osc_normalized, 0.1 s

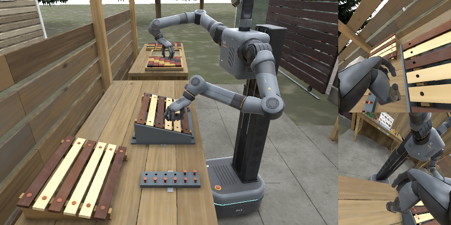R 418 -419 291, 0 1 -100, -77 64 1, 43, tips 17 17 124, 26 77 125, 6 76 125, -15 77 121. L 502 271 130, 7 3 -100, -96 -27 -7, 9, tips 17 -28 108, 26 -65 109, 6 -44 75, -13 -40 67. Base. Camera 692 1239 702, -15 -87 -47, -99 17 -1

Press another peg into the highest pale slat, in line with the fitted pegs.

[0.000, 0.000, 0.000, 0.000, 0.000, 0.000, 0.11, 0.000, 0.000, 0.000, 0.000, 0.000, 0.000, 0.000, 0.000, 0.000, 0.000, 0.000, 0.000, -0.002, 0.135, 0.000, -0.014, 0.009, 0.108, 0.80, 0.000, 0.000, 0.000, 0.000, 0.000, 0.000, 0.000, 0.000, 0.000, 0.000, 0.000, 0.000, 0.000, 0.000, 0.000]
